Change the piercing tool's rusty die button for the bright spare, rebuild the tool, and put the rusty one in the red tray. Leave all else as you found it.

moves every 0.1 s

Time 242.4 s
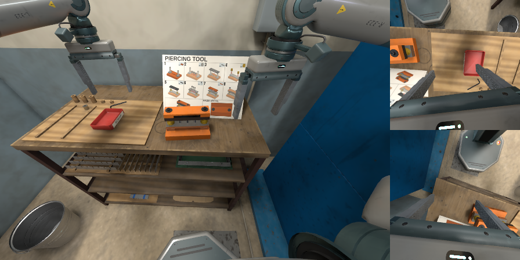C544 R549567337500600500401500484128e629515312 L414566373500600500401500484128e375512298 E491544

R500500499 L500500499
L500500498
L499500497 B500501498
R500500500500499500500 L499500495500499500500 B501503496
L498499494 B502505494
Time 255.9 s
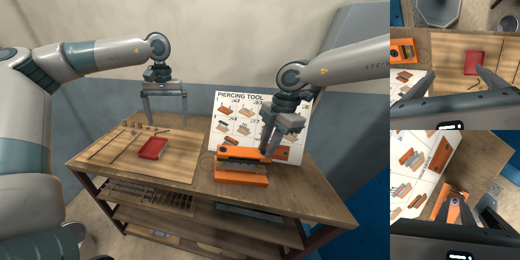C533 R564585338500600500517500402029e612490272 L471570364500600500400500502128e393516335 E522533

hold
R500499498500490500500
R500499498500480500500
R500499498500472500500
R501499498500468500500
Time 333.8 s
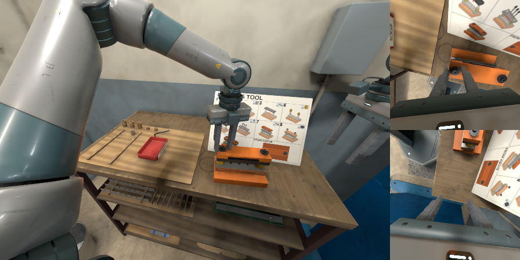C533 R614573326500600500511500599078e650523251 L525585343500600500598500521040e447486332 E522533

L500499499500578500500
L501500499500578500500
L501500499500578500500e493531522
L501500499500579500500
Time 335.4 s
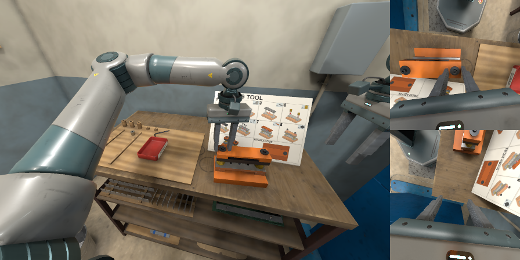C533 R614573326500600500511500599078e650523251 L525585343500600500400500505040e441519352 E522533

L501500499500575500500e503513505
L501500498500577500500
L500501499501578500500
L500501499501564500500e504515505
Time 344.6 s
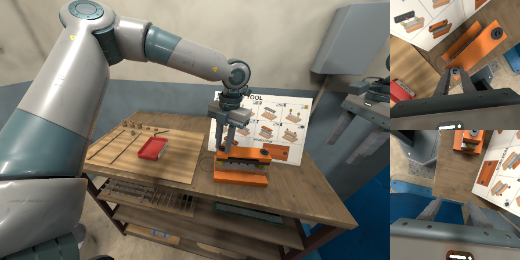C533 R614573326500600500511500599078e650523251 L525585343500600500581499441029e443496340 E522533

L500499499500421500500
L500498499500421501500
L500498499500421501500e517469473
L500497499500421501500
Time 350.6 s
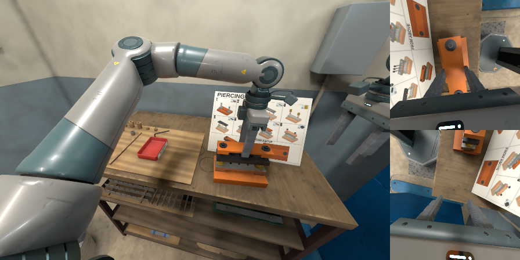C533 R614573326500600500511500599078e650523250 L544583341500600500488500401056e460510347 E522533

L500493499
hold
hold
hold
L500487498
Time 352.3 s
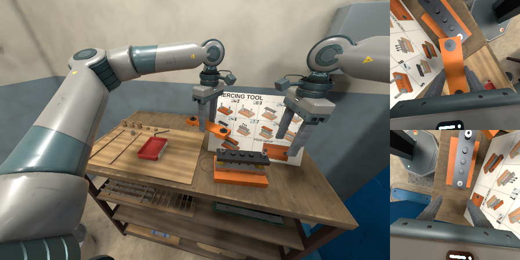C533 R572573335501600500511500599078e631514273 L509574366500600500432500427056e427518349 E522533

R429500513e453491540 L439500544501531500500e456521497
R434501512 L444510540500528500500e462523498
R442505510 L452522534500525500500e467526499
R458512507 L466538524500518501500e475529501
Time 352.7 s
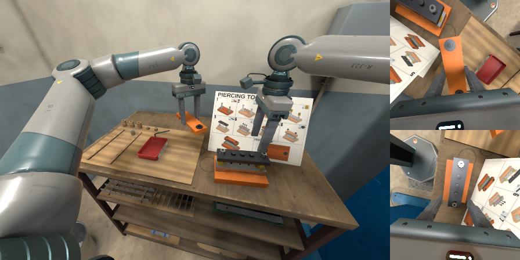C533 R552573339501600500511500599078e618511284 L492577379501600500412501452056e414524348 E522533

R473518504 L480550514e483530503
R487517501 L491557506501505501500e490531505
L498560501e493530505
L500557498e495529505
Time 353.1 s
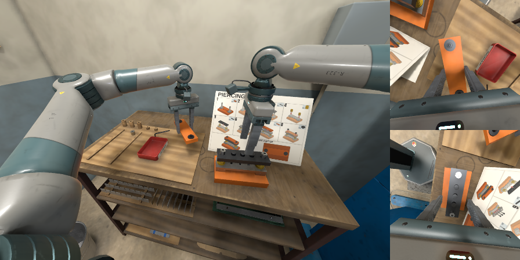C533 R545578340501600500511500599078e613513288 L486594383500600500408500460056e409533349 E522533

L500552497e498527505
L500540498e497521503
L501528498e500516503
L501518498e500511502
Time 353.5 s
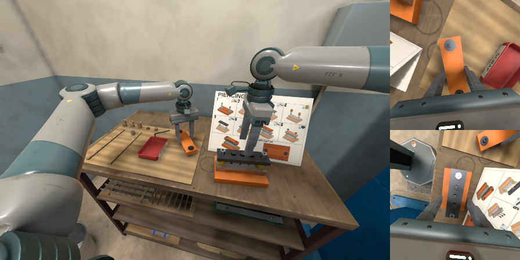C533 R545578340500600500511500599078e613513289 L486608383500600500408500460056e408540350 E522533

L501512498e502508502
Le501505501
hold
L500499498
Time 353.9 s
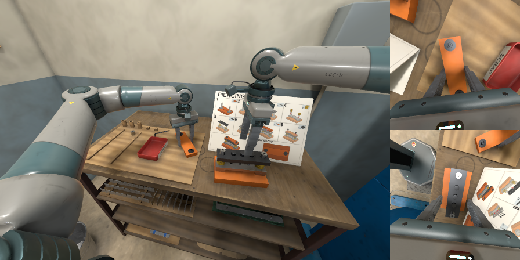C533 R545578340500600500511500599078e613513289 L486612384500600500408500460056e408542351 E522533

hold
hold
R500510498 L500502498500500500518
R500520498 L500500498
R501532499 L500490498
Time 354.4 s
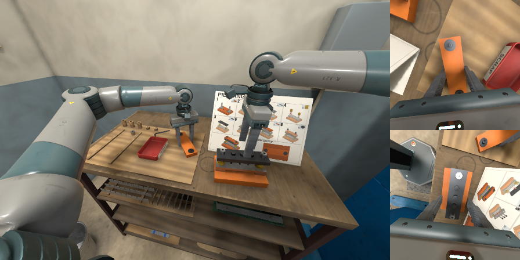C533 R545582340501600500511500599078e613514289 L486612384500600500408500460056e408542351 E522533

R501537499 L500476498
R501537499 L501454499
R501533498 L501433499e504470496
R501522498 L501426498e506466495
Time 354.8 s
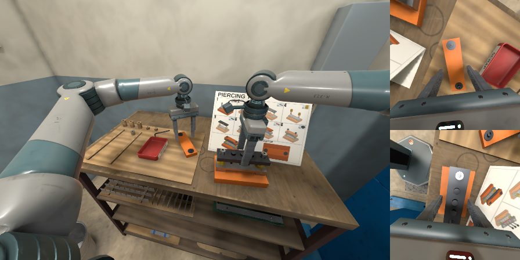C533 R545592340501600500511500599078e615520291 L486602383500600500408500460074e408538350 E522533

L500424498500499500500e507464494
R500505499 L499428494500495500500e507466493
R500501499500500501460 L497434487500488500500e502466490
R500500498500500501460 L493450471500472500500e492463484
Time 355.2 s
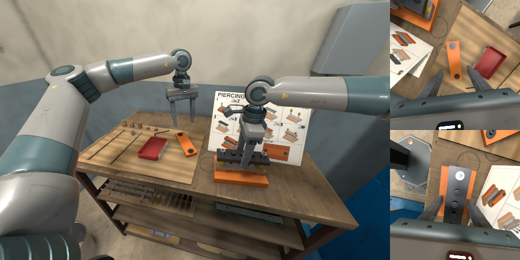C533 R545595340500600500511500599074e615522292 L486581382500600500410500457074e409527348 E522533

R500499498500500500460 L488468455500456500500e481465479
R501496498501500500490 L484484443500443500500e472460471
R501492498500500500490 L482493437499437500500e469463468
R501488498500500500490 L483497440499440500500e472470471
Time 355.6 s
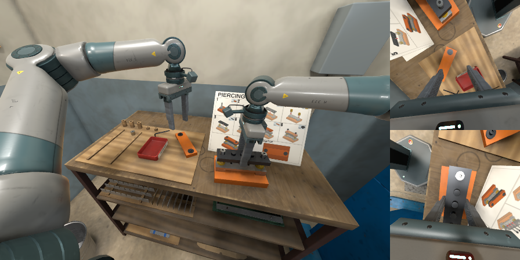C533 R545595340500600500511500599056e615522292 L481573366500600501449501414074e402515340 E522533

R501483499 L486499447499447500500e477480477
R500479499 L490499461499462500500e484489485
R500479498501500500500
R500483498
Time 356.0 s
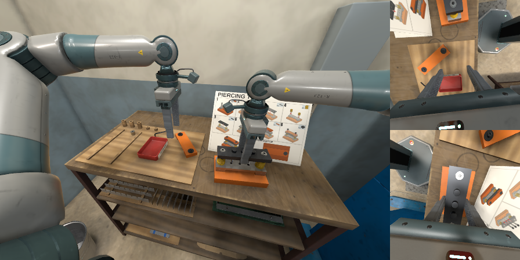C533 R545591340500600500511500599056e615520291 L478572355500600501487501401074e396509333 E522533

R500484499 L500500495
hold
hold
R500493498
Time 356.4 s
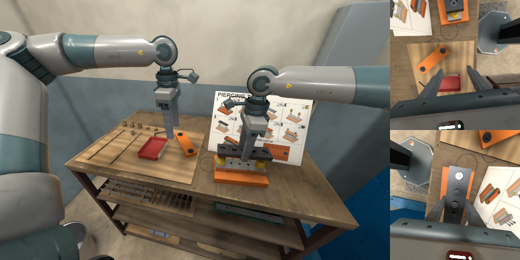C533 R545589340500600500511500599056e615519291 L478573354500600500488500401074e396509333 E522533

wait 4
R501494498 L500498497
hold
hold
hold
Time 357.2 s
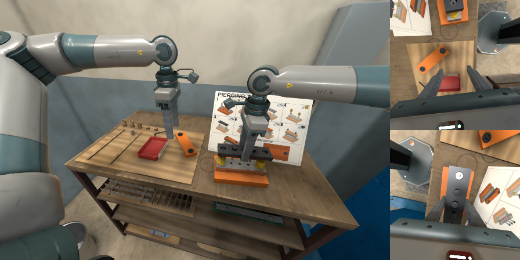C533 R545588340500600500511500599056e615519290 L478572354500600500488500401074e396509333 E522533

hold
R501490498
R501483498
R501474498
R501466498
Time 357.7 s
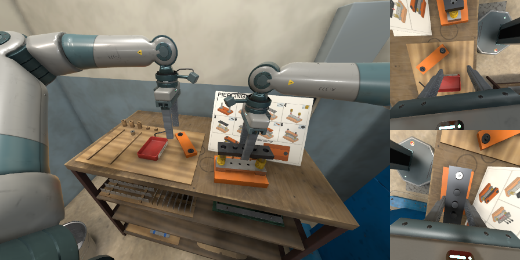C533 R545586340500600500511500599056e615517290 L478572354500600500488500401074e396509333 E522533

R500460498e493482496
R501457497e493480494
R507458496e497481492
R515464495e504485488 L502499498500500500504
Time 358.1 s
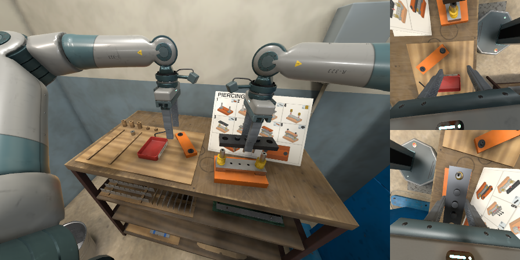C533 R545576340500600500511500599056e613512288 L478572354500600500488500401074e396509333 E522533

R527474493e514493485 L512499496
R538483491e522499482 L525499493
R548490488e530504478 L543499489
R555494487e534506474 L557499486
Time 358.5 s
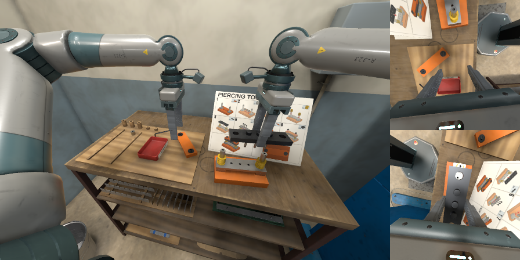C533 R555569338500600500511500599056e620511282 L483572353500600500488500401078e401507335 E522533

R559495485e536508471 L567499484
R560496485e535509470 L572499483
R560495485e534510469 L573499483
R560495485e532510468 L574499482
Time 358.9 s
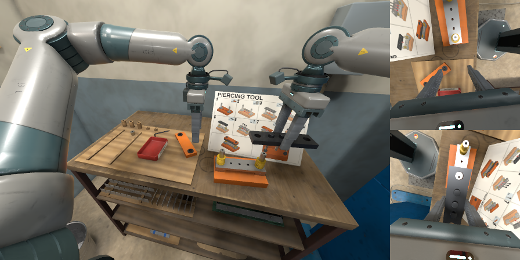C533 R570570335500600500511500599056e631514273 L501572350499600500488500401078e420501339 E522533

R561495485e530511468 L574499482
R561495485e529511467 L574499482
R561495485e527511468 L573499482
R561495485e525512469 L570501483
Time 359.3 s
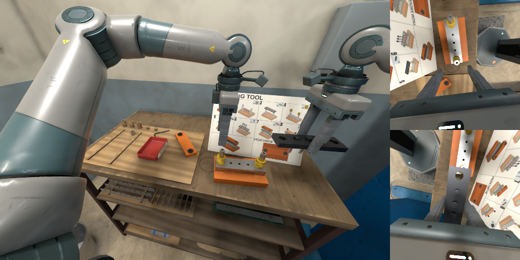C533 R591569331500600500511500599056e641517262 L526572345499600500488500401078e442498341 E522533

R559496485e522511470 L561506485
R556496486e519510472 L549513487
R547495488e515508477 L532522491
R536494490e511506483 L517526494
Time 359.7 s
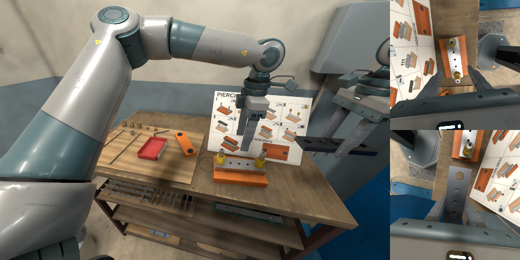C533 R608570327500600500511500599056e647520253 L542575341499600500488500401078e458498340 E522533

R522495493e506503491 L506521497
Re502501497 L501513498
R503495498
hold
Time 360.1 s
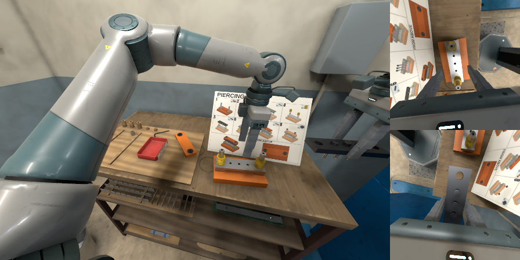C533 R614570326500600500511500599056e649522250 L544581341500600500488500401078e460501342 E522533

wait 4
R499495499 L499499499
R498495499
hold
L499499499
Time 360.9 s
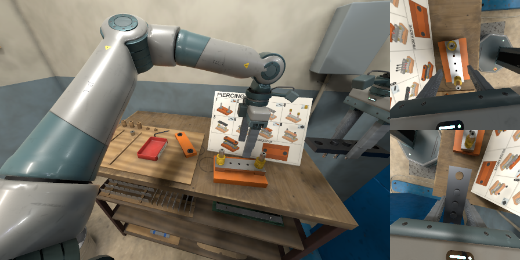C533 R614570326500600500511500599056e649522250 L544581341500600500488500401078e460501342 E522533

hold
hold
L499508498
L499517498500499500500
L499530498
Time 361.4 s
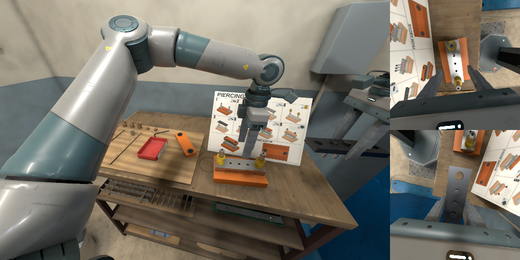C533 R613570326500600500511500599056e649522250 L544582341500600500488500401078e460502342 E522533

L499539499
L499545498
L500545498
L500540498e507519509
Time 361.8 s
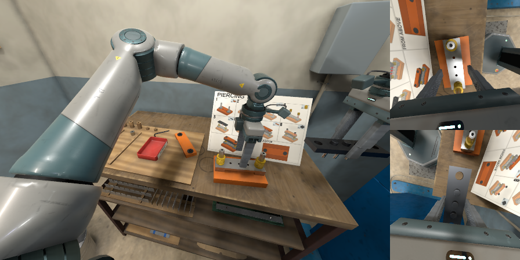C533 R613570326500600500511500599056e649522250 L544596341500600500489500401078e462508345 E522533

L500533498
L500522498
hold
hold
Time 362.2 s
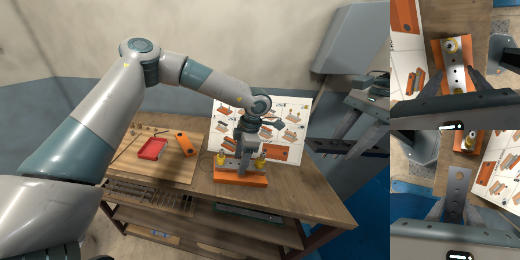C533 R613570326500600500511500599056e649522250 L544604341500600500489500401078e463511347 E522533

hold
hold
L499499499500500499460
L499499499500500500460
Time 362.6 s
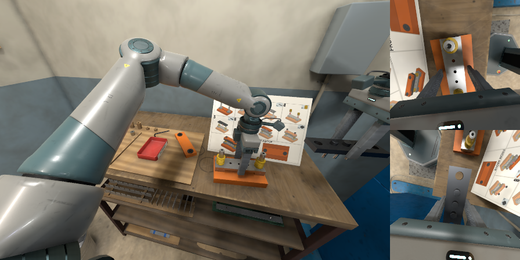C533 R613570326500600500511500599056e649522250 L544605341500600500489500401061e463511347 E522533

L499499499500500500460
L499499499501500500490
L499499499501500500490
L499499499501500500490
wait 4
L499494499
L499489499
L499483499
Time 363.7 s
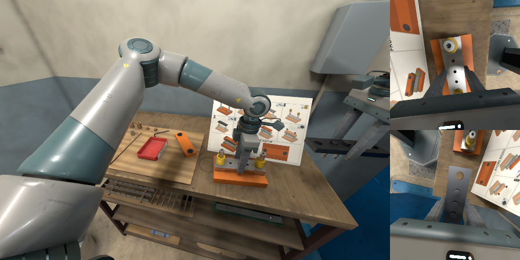C533 R613570326500600500511500599056e649522250 L544605340500600500489500401056e463511347 E522533

L500477499
L500471499
R499494498 L500464499
L499461499
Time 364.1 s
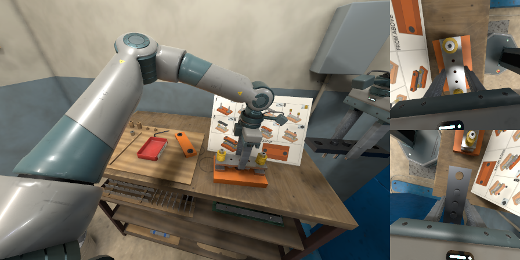C533 R613570326500600500511500599056e649522250 L544599340500600500489500401056e462508345 E522533

L499460499
L499460499
L499461499e497486492
L499463499e498486492
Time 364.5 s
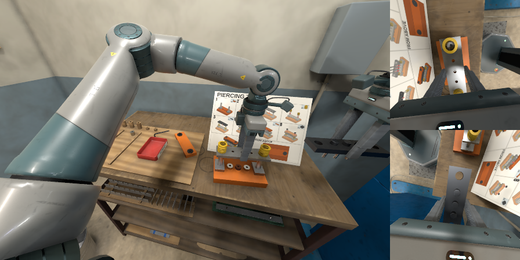C533 R613570326500600500511500599056e649522250 L544587340500600500489500401056e460504343 E522533

L500466499e498487492
L500475498e499491494
Le501496497
L500492498500500500500
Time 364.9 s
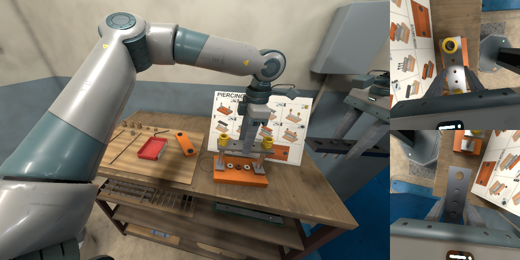C533 R613569326500600500511500599056e649521250 L544580341500600500489500401056e459500341 E522533

hold
hold
L499496498
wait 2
L490496498
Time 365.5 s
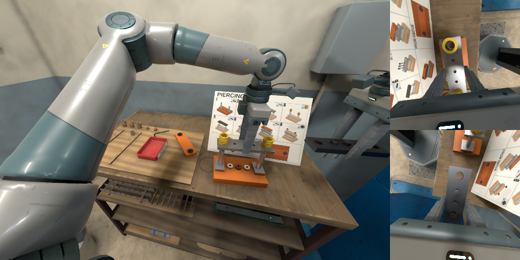C533 R613570326500600500511500599056e649521250 L544579341500600500489500401056e459500341 E522533

L478496498
L462496498
L448496498e451499503
L438496498e442500501
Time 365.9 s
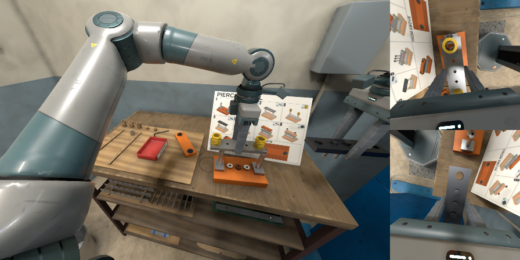C533 R613570326500600500511500599056e649521250 L535579340500600500489500401056e450500342 E522533

L433496498e436501499
L431496498e434504497
L431497498e433506495
L431497498e433508492
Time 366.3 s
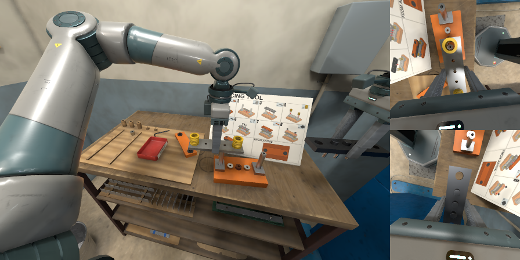C533 R613569326500600500511500599056e649521250 L515579340501600500489501401056e430500341 E522533

L431497498e433511490
L431496498e432514487
L431496498e432517484
L431499497e434521482
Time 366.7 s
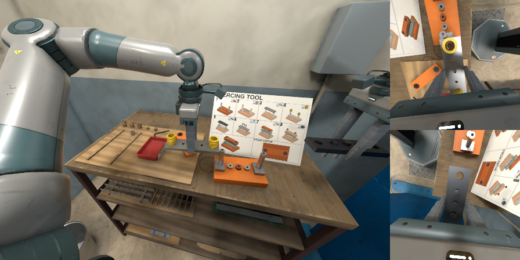C533 R613569326500600500511500599056e649522250 L494579340501600500489500401056e409504337 E522533

L434504497e437525482
L443517497e446529486
L454531498e457532491
L470544498e473531499
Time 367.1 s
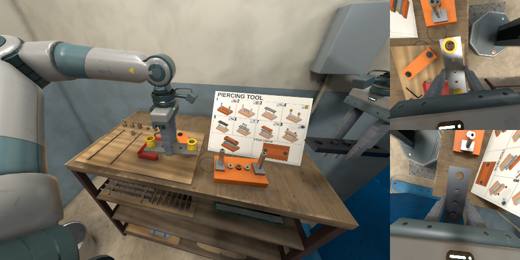C533 R614569326500600500511500599056e650522250 L476584340501600500489501401056e391512332 E522533

L484552498e487528506
L493555498e497526511
L498554497e502525513
L499546497e503523512
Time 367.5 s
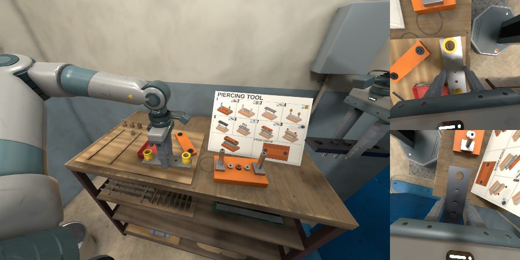C533 R614569326500600500511500599056e649522250 L472601340500600500489500401056e388520334 E522533

L500536497e503519510
L500525498e504514508
L500517498e504510506
L500509498e503507504
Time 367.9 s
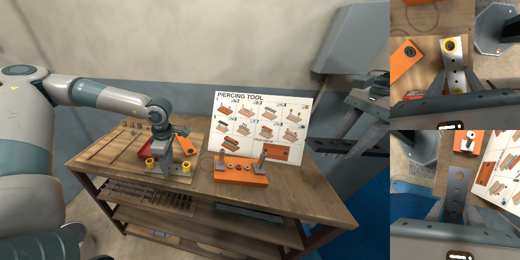C533 R614569326500600500511500599056e649522250 L472612340500600500489500401056e389525337 E522533

Le502504502
L500499498
hold
hold
L500502498500500500518
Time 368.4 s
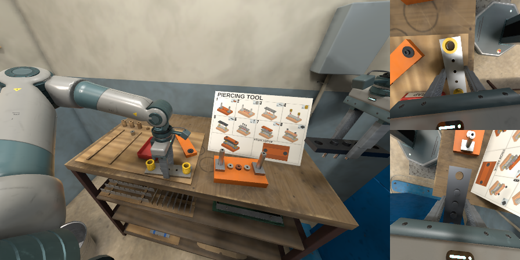C533 R614570326500600500511500599056e649522250 L471613340500600500489500401056e389526337 E522533

hold
hold
hold
L500494499
L500482499e499490496
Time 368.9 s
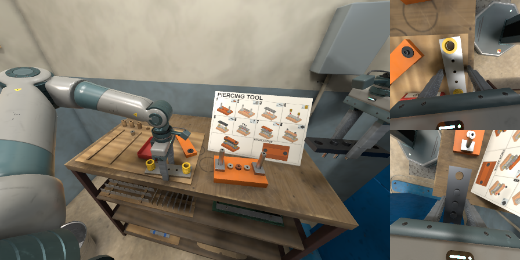C533 R614570326500600500511500599056e649522250 L471613340500600500489500401074e389526338 E522533

L500463499e497482491
L500444498e496475487
L501432498e497471485
L502427497e499468484
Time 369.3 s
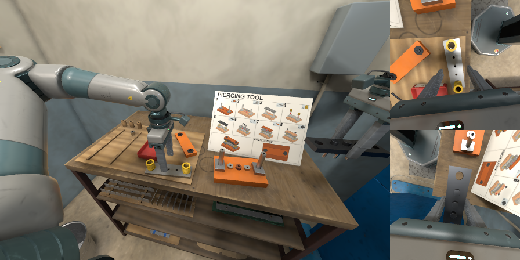C533 R614569326500600500511500599056e649522250 L471597340500600500489500401074e388520334 E522533

L511434498500500500468
L525447498
L543464498
L559479498
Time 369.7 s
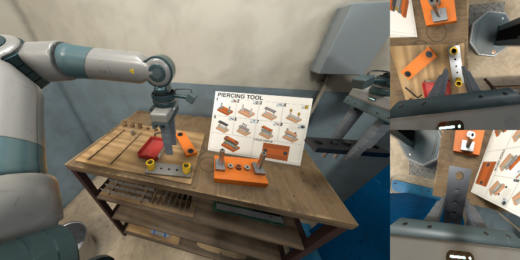C533 R614569326500600500511500599056e650522251 L479581341500600500489500401042e393510332 E522533

L571490498e572474522
L577496498e578477521
L580498498e581481519
L580499498e581486516
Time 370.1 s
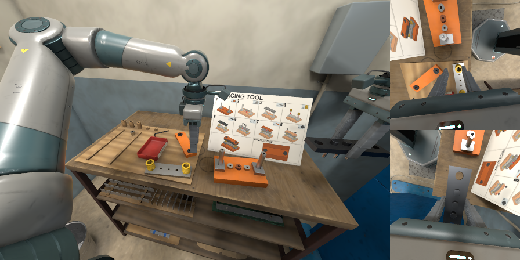C533 R614570326500600500511500599056e649522250 L502580341499600500489500401042e415502339 E522533

L581499498e581491513
R500495498 L581500498e581495509
L580500498e580499506
L578501498e577502503
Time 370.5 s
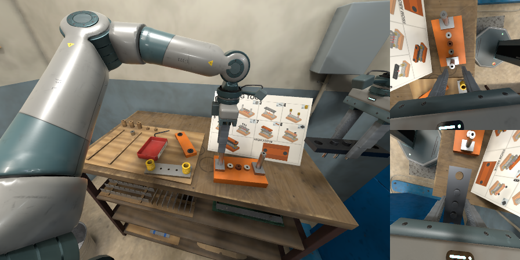C533 R613570326500600500511500599056e649521250 L526580341499600499489499401042e439499342 E522533

L569509498e568507502
L554523498
L537539499
L520552499
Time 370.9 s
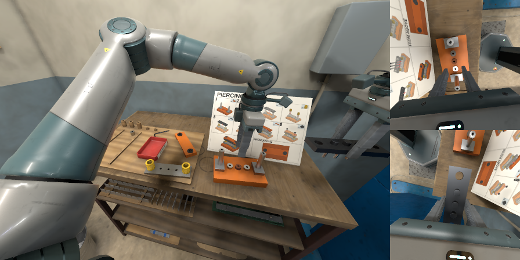C533 R613569326500600500511500599056e649521251 L542587341499600500489500401042e458502343 E522533

L509555499
L503551499
L500539499
hold
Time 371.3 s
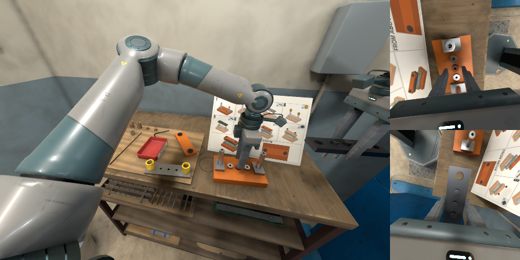C533 R613569326500600500511500599056e649521250 L544602341500600500489500401042e462510346 E522533

L499511498
hold
hold
hold
hold
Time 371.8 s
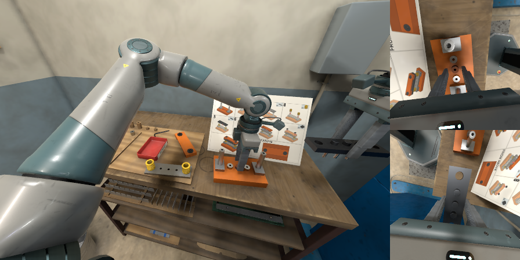C533 R613569326500600500511500599056e649521250 L544604341500600500489500401042e463512347 E522533

L500503499
L500507499
L500510499e505505502
L500510499
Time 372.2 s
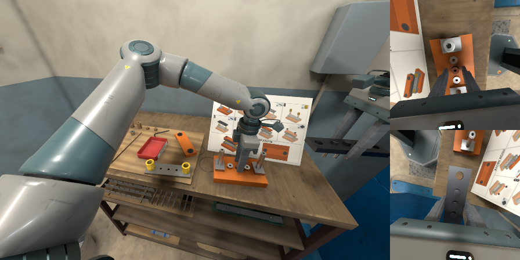C533 R613570326500600500511500599056e649522250 L544606341500600500489500401042e463513347 E522533

L499507499
hold
hold
hold
